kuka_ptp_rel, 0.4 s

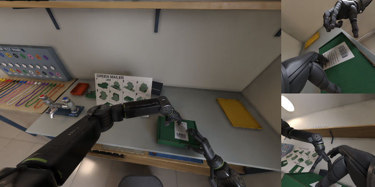R joints -45 13 23 118 140 -50 -92, 309 -245 136, 64 66 -39, 54 -3 84, 79, tips 12 -9 104, 20 82 106, 5 83 105, -8 34 55, -18 33 50. L joints 62 -3 -85 77 66 -57 -8, 416 -200 92, 0 7 -100, -8 99 7, 75, tips 13 4 104, 18 -83 106, 3 -84 105, -11 -84 102, -24 -83 88. Torso joints 830. Base. Head 0 45. Camera 131 0 643, 71 0 -71, 0 -100 0

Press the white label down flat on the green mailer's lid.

R: PTP_REL {A1 4.44, A2 16.89, A3 3.15, A4 -3.68, A5 -4.15, A6 -13.00, A7 1.92}
R: GRIP(74.7)
R: SET_thumb({thumb_x 0.1, thumb_y 1.1, thumb_z 0.2})
L: PTP_REL {A1 0.03, A2 0.08, A3 0.03, A4 0.12, A5 0.01, A6 -0.03, A7 0.03}
L: GRIP(75.3)
